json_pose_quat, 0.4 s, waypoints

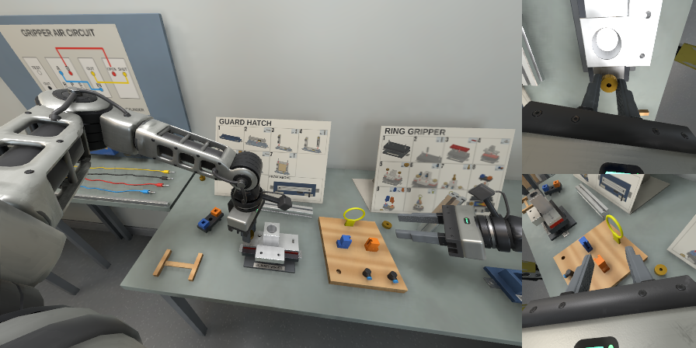R 504 -196 124, 20 81 -55, 97 -24 0, 50. L 361 167 82, 0 1 -100, -100 -1 0, 24. Base. Head 22 38. Camera 120 33 494, 73 30 -61, 38 -92 0
{"right": {"position": [0.504, -0.196, 0.124], "rotation": [0.294, -0.693, -0.541, -0.376], "gripper": 0.050}, "left": {"position": [0.361, 0.167, 0.082], "rotation": [0.002, -0.712, 0.703, 0.003], "gripper": 0.024}, "base": [0.000, 0.000, 0.000], "head": [0.392, 0.658]}

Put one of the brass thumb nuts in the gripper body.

{"left": {"position": [0.361, 0.167, 0.080], "rotation": [0.002, -0.569, 0.823, 0.001], "gripper": 0.000}}
